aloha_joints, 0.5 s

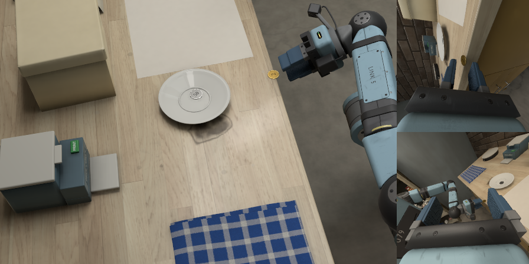R joints 21 33 1 134 -86 64 4, 458 -214 280, 35 94 -7, 85 -34 -40, 94. L joints 60 18 -95 118 -6 -100 3, 499 -3 18, 90 0 -43, -43 0 -90, 28. Torso joints 289. Camera 750 793 915, -3 -60 -80, -99 15 -7
[1.054, 0.309, -1.654, 2.056, -0.101, -1.752, 0.060, 0.30, 0.372, 0.574, 0.019, 2.333, -1.506, 1.112, 0.066, 1.00, 0.289]

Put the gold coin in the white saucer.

[1.056, 0.288, -1.825, 1.961, -0.498, -1.768, 0.172, 0.30, 0.374, 0.575, 0.019, 2.333, -1.506, 1.112, 0.068, 1.00, 0.289]
